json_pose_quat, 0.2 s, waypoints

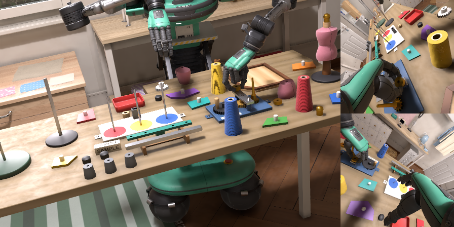R 452 -94 205, 1 -1 -100, 100 0 1, 96, tips 15 -12 123, 21 106 124, 4 106 125, -13 107 122, -28 104 102. L 572 114 64, 0 0 -100, -20 98 0, 19, tips 12 -30 123, 23 -65 125, 6 -63 124, -10 -40 62, -21 -40 56. Camera 2001 -186 671, -91 4 -42, 11 98 -14
{"right": {"position": [0.452, -0.094, 0.205], "rotation": [0.006, 0.708, 0.706, 0.002], "gripper": 0.096, "thumb": [0.015, -0.012, 0.123], "index": [0.021, 0.106, 0.124], "middle": [0.004, 0.106, 0.125], "ring": [-0.013, 0.107, 0.122], "little": [-0.028, 0.104, 0.102]}, "left": {"position": [0.572, 0.114, 0.064], "rotation": [0.001, 0.100, -0.995, -0.002], "gripper": 0.019, "thumb": [0.012, -0.030, 0.123], "index": [0.023, -0.065, 0.125], "middle": [0.006, -0.063, 0.124], "ring": [-0.010, -0.040, 0.062], "little": [-0.021, -0.040, 0.056]}}

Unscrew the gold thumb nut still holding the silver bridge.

{"right": {"position": [0.452, -0.095, 0.205]}, "left": {"position": [0.570, 0.113, 0.065], "rotation": [0.002, 0.287, -0.958, 0.002], "gripper": 0.004, "thumb": [0.019, -0.055, 0.114], "index": [0.021, -0.052, 0.121], "middle": [0.006, -0.050, 0.119], "ring": [-0.010, -0.040, 0.059], "little": [-0.021, -0.040, 0.054]}}
